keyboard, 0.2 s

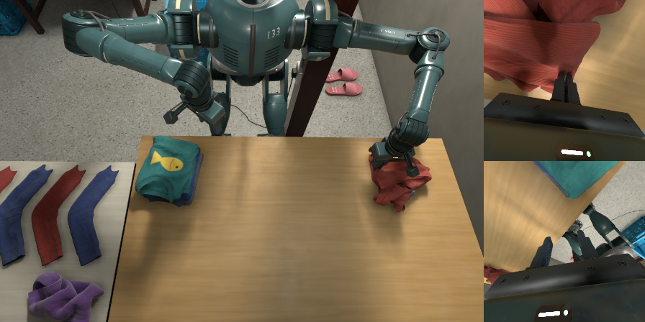R -79 678 443, 10 99 11, -75 0 66, 48. L 461 841 392, 1 100 1, -100 1 -5, 3. Base. Camera 859, 1 90 43, 100 -2 0

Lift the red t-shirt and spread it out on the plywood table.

L> a1 r16 z3
